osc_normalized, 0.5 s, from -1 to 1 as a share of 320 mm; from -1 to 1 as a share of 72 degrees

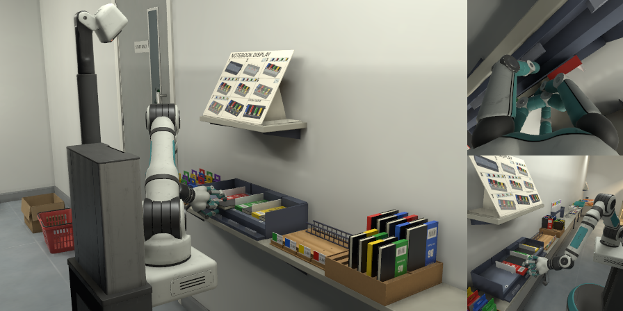R 540 506 63, 91 9 -40, 41 -4 91, 45, tips 0 -29 145, -15 4 116, 17 26 145, -16 27 146, 20 7 90. Base. Camera -464 -1158 637, 53 82 -19, 84 -55 -2

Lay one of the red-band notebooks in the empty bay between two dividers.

[-0.028, -0.001, -0.004, 0.000, 0.000, 0.000, 0.55, 0.000, 0.070, -0.004, 0.000, 0.000, 0.000, 0.000, 0.000, 0.000, 0.000, 0.000, 0.000, 0.000, 0.000, 0.000, 0.000, 0.000, 0.000]
